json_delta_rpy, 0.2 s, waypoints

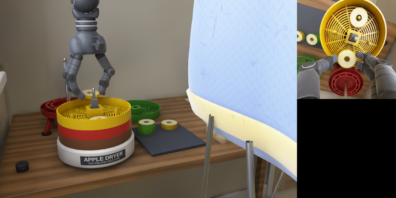R 687 156 179, 0 0 -100, -11 99 0, 50, tips 0 -37 176, 15 35 178, -15 35 178. Base. Camera -141 389 400, 85 -44 -28, -46 -89 0

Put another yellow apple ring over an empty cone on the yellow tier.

{"arm": {"position": {"x": -0.3, "y": 0.8, "z": -12.0}, "grip": 0.23, "thumb": {"thumb_x": 0.0, "thumb_y": 4.0, "thumb_z": -0.8}, "index": {"index_x": 0.0, "index_y": -2.4, "index_z": -0.5}, "middle": {"middle_x": 0.0, "middle_y": -3.5, "middle_z": -0.6}}, "base": {"forward": 0.0, "left": -0.1, "turn_left": 0.0}}
